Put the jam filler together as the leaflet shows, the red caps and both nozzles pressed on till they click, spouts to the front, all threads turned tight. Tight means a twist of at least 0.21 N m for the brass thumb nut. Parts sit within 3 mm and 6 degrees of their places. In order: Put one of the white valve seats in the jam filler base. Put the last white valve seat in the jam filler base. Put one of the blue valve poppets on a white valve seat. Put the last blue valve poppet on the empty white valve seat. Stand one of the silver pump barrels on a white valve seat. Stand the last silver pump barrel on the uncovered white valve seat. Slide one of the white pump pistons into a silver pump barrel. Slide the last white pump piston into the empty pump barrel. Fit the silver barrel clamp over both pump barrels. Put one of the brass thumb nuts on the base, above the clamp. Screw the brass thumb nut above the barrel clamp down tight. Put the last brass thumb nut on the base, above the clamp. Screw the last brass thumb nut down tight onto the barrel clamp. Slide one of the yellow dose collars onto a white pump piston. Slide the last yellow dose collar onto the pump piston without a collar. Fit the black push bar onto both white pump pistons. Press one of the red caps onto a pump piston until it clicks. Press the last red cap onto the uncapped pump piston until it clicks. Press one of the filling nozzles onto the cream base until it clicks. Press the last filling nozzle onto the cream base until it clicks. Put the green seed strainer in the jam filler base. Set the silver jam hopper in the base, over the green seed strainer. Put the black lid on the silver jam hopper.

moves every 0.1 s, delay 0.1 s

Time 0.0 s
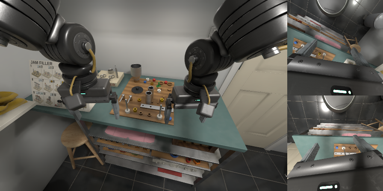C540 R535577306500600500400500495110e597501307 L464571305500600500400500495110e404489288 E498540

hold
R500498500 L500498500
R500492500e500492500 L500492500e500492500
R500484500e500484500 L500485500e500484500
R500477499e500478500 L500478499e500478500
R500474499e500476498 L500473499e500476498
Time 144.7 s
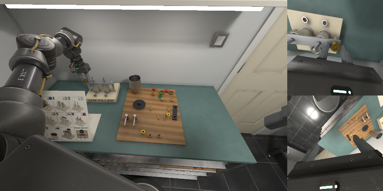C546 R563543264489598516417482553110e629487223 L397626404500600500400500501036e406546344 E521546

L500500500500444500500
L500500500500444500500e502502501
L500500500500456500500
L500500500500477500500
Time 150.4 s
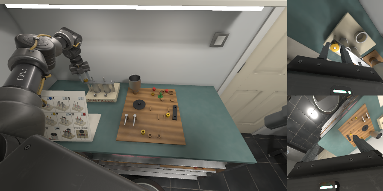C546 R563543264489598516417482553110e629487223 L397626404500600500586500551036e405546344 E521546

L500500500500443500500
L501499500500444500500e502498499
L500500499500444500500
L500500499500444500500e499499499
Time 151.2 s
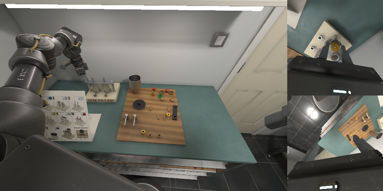C546 R563543264489598516417482553110e629487223 L397626404500600500446500584036e406546344 E521546

L500500500500445500500e501499500
L500500499500444500500e501499499
L500500499500444500500
L500500499500443500500e499501500
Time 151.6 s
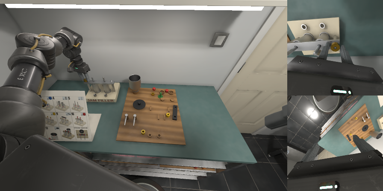C546 R563543264489598516417482553110e629486223 L397625404500600500401500511036e406546344 E521546

L500500500500444500500e501501501
L501499500500445500500e501498500
L500500500500444500500
L500500500500455500500
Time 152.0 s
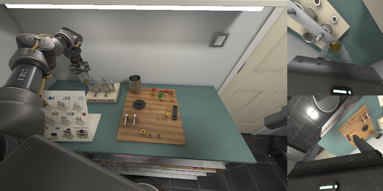C546 R563543264489598516417482553110e629486223 L397626404500600500417500444036e406546344 E521546

L500500500500477500500
hold
hold
hold
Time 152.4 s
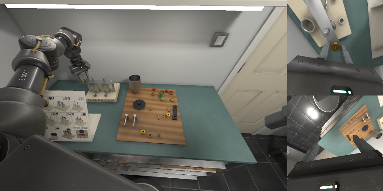C546 R563543264489598516417482553110e629487223 L397626404500600500437500422036e407548345 E521546

hold
hold
L500499499
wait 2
L500500500
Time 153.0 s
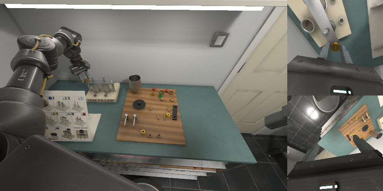C546 R563543264489598516417482553110e629487223 L397625404500600500437500422036e406547345 E521546

hold
L500500500500500500482
hold
hold
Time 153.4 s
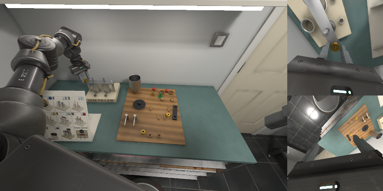C546 R563543264489598516417482553110e629487223 L397625404500600500437500422036e407548345 E521546

hold
hold
hold
L500500500500503500500
L500500500500522500500
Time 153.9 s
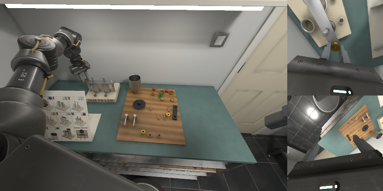C546 R563543264489598516417482553110e629487223 L397625404500600500437500422027e407548345 E521546

L500500500500543500500
L500500500500553500500e495490497
L500500500500556500500
L500500500500556500500
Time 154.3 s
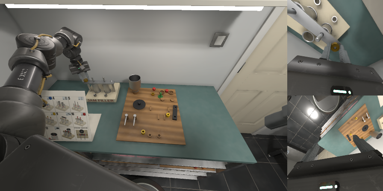C546 R563543264489598516417482553110e629487223 L397626404500600500408500461027e406546344 E521546

L500500500500556500500
L500500500500556500500
L501500500500556500500e499497499
L501500500500556500500
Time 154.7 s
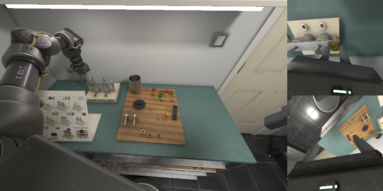C546 R563543264489598516417482553110e629487223 L397626404500600500408500539027e404542343 E521546

L501500500500555500500e502503501
L501500500500556500500
L501500500500556500500e502502501
L501499500500556500500
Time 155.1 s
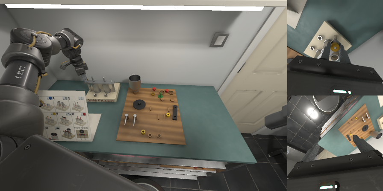C546 R563543264490598516417482553110e629487223 L397626404500600500464500593027e404542343 E521546

L501499500500556500500e500500500
L501499499500557500500e501501500
L501499499500556500500
L501499499499556500500e502500501
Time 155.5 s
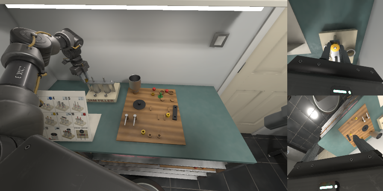C546 R563543264489598516417482553110e629487223 L397626404500600500542500591027e404542343 E521546

L501499499499556500500e504502502
L501499499500556500500
L501499499500556500500e500501500
L501499499500556500500
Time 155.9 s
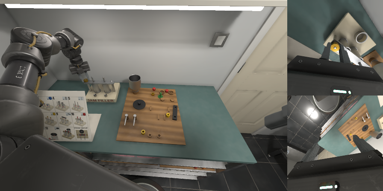C546 R563543263489598516417482553110e629487223 L397626404500600500594500534027e404542343 E521546

L501499499500556500500e503503501
L501499499500556500500
L501499499500556500500e501499500
L500499499500556500500e501501500
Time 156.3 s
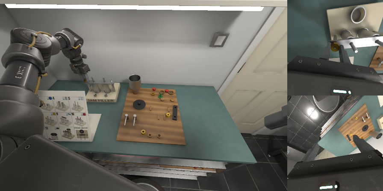C546 R563543263489598516417482553110e629487223 L397626404500600500590500456027e404542343 E521546

L500499499500552500500
L500499499500534500500
hold
hold
